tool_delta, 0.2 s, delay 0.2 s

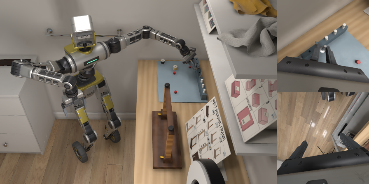R -365 1165 1098, 0 100 0, 79 0 61, 110. L 426 1271 1637, 58 74 -33, -70 25 -66, 20. Base. Camera 1437, 0 68 73, 100 0 0

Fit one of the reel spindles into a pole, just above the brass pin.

R500500500 L518571488501499537480 B500500500
